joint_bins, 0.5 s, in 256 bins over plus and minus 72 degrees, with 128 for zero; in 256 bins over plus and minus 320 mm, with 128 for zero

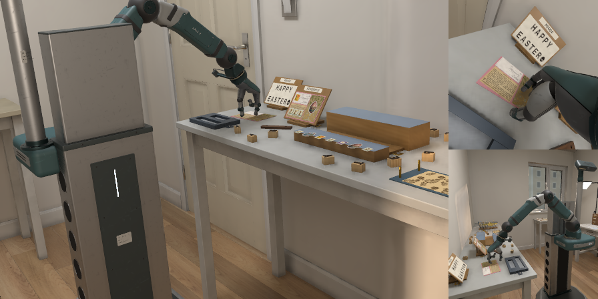R joints 90 41 89 19 0, 74 -639 825, 0 10 -99, 0 -99 -10, 30, tips 15 16 124, 16 78 126, 7 44 74. Torso joints 527. Base. Camera -1586 524 1283, 81 -51 -28, -55 -83 -8

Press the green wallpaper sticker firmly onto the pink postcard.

128 130 127 127 128 79 128 128 128 128 127 128 128 128 128 128 128 128 128
